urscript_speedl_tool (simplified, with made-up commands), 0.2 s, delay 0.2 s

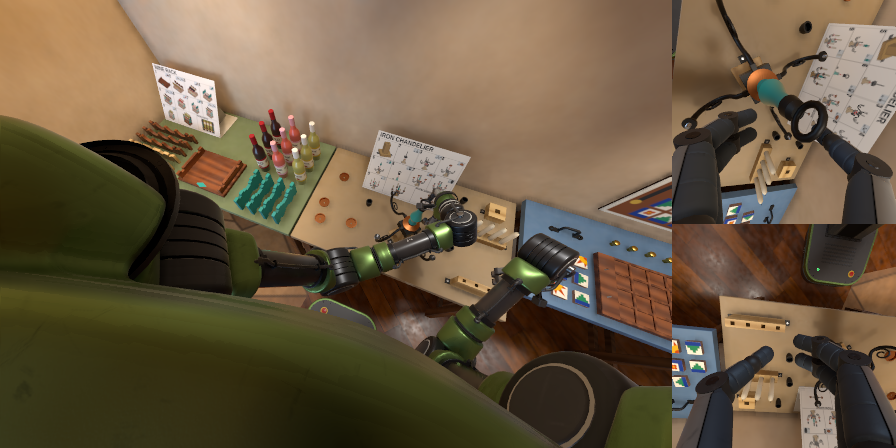R 509 687 129, -3 100 1, -98 -3 18, 22, tips 0 -20 146, 12 19 146, -12 19 146. L 337 708 386, 4 92 39, 9 -39 92, 60, tips 0 39 146, 12 -37 146, -12 -38 147. Base. Camera 1828, 0 91 42, 100 0 0

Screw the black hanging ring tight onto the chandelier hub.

right: speedl(in_tool([-0.002, 0.000, 0.000, 0.00, 0.00, 0.00]), a=5)
right: rq_move(210)
right: set_thumb([0.000, 0.000, 0.000])
right: set_index([0.000, 0.000, 0.000])
right: set_middle([0.000, 0.000, 0.000])
left: speedl(in_tool([0.002, -0.064, -0.038, -0.02, 0.05, -0.08]), a=5)
left: rq_move(134)
left: set_thumb([0.000, 0.000, 0.000])
left: set_index([0.000, 0.000, 0.000])
left: set_middle([0.000, 0.000, 0.000])
set_base([0.000, 0.000, 0.00])
